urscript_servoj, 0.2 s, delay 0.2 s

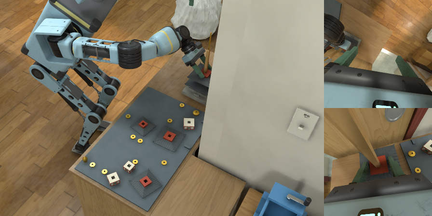R joints 134 11 -107 81 -125 78 97, 693 -65 893, 69 -22 -69, -30 -95 0, 57. L joints 151 22 -84 64 108 -115 48, 566 162 1130, 0 0 -100, 0 100 0, 110. Torso joints 315. Base. Camera 854 -1401 2143, -17 64 -75, 96 29 2
servoj([2.3311, 0.1866, -1.8742, 1.4194, -2.1835, 1.3526, 1.6871]) # right
rq_move(122) # right
servoj([2.6291, 0.3767, -1.4636, 1.1205, 1.8774, -2.0099, 0.8361]) # left
rq_move(0) # left
set_torso([0.315])
set_base([0.000, 0.000, 0.0000])

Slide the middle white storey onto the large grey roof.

servoj([2.3805, 0.2574, -1.8542, 1.6276, -2.1860, 1.4335, 1.7562]) # right
servoj([2.6293, 0.3750, -1.4638, 1.1191, 1.8773, -2.0101, 0.8364]) # left
